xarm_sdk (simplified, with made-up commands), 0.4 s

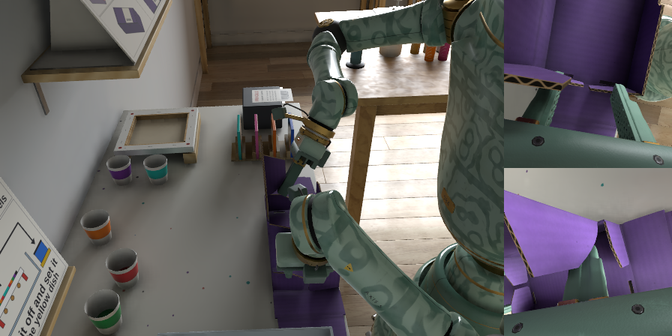R 480 -40 879, 50 34 -80, -1 -91 -40, 0. L 456 159 862, 1 -39 -92, -100 1 -1, 52. Base. Camera 537 652 1456, 1 -80 -60, -100 2 -4
right.set_servo_cartesian([480.0, -40.1, 878.6, -153.1, -26.9, -13.7])
right.set_gripper_position(0)
left.set_servo_cartesian([456.1, 159.4, 861.9, -179.3, -22.9, -90.7])
left.set_gripper_position(404)
base.move(0.0, 0.0, 0.0)

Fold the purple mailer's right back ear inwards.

right.set_servo_cartesian([433.5, -55.1, 878.0, -155.7, -17.8, -8.6])
left.set_servo_cartesian([456.8, 159.0, 848.9, -180.2, -22.1, -90.3])
left.set_gripper_position(417)
